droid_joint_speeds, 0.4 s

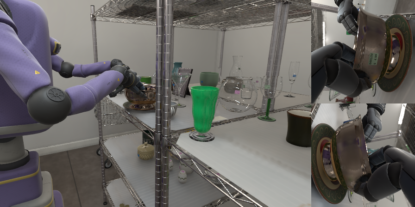R joints 27 37 -36 108 38 -34 -30, 541 -160 468, 69 4 -72, 34 86 38, 3, tips 17 30 105, 26 49 106, 7 49 106. L joints 49 13 -42 70 -101 49 91, 596 11 466, 58 -33 -75, 18 94 -27, 3, tips 16 -32 105, 26 -51 107, 7 -51 107. Torso joints 465. Camera 166 -955 643, 47 85 -24, 88 -48 1

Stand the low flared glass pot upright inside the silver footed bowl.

[-0.06, 0.05, 0.07, 0.21, -0.06, -0.13, 0.10, 0.34, 0.000, -0.058, 0.000, 0.000, 0.064, 0.001, 0.000, 0.066, 0.001, -0.05, 0.13, 0.00, 0.29, -0.07, 0.03, 0.20, 0.35, 0.002, 0.060, 0.003, 0.000, -0.058, 0.000, 0.000, -0.056, 0.000, 0.000]
